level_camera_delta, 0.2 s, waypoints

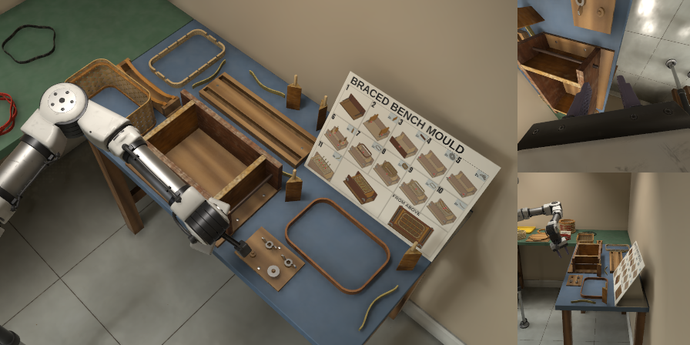R -112 1109 566, -5 91 42, -37 37 -85, 46. Base. Camera 1264, 0 84 54, 100 1 0

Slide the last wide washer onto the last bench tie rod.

R558515471485495494500 B500500500
